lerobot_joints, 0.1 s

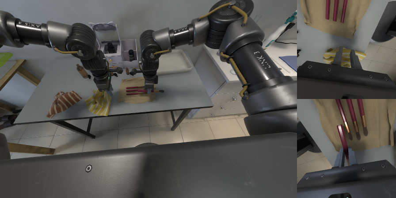R joints 101 5 -109 98 -70 8 99, 490 -45 65, 0 0 -100, 99 -12 0, 13. L joints 109 24 -115 114 -68 9 88, 477 180 98, 1 1 -100, -100 -1 -1, 24. Torso joints 626. Base. Head -5 58. Camera 119 -6 558, 53 -5 -85, -9 -100 0
{"right_j1.pos": 100.8, "right_j2.pos": 5.1, "right_j3.pos": -109.4, "right_j4.pos": 97.6, "right_j5.pos": -70.5, "right_j6.pos": 8.2, "right_j7.pos": 98.9, "right_grip.pos": 12, "left_j1.pos": 109.1, "left_j2.pos": 24.4, "left_j3.pos": -115.0, "left_j4.pos": 114.2, "left_j5.pos": -68.0, "left_j6.pos": 8.7, "left_j7.pos": 88.2, "left_grip.pos": 21, "t1.pos": 626.3, "forward.pos": 0.0, "left.pos": 0.0, "turn_left.pos": 0.0, "pan.pos": -5.1, "tilt.pos": 57.9}

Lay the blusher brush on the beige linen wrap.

{"right_j1.pos": 99.3, "right_j2.pos": -2.2, "right_j3.pos": -109.2, "right_j4.pos": 90.8, "right_j5.pos": -70.4, "right_j6.pos": 9.0, "right_j7.pos": 96.3, "right_grip.pos": 6, "left_j1.pos": 109.0, "left_j2.pos": 24.4, "left_j3.pos": -115.0, "left_j4.pos": 114.2, "left_j5.pos": -68.0, "left_j6.pos": 8.7, "left_j7.pos": 88.2, "left_grip.pos": 21, "t1.pos": 626.3, "forward.pos": 0.0, "left.pos": 0.0, "turn_left.pos": 0.0, "pan.pos": -5.2, "tilt.pos": 57.9}
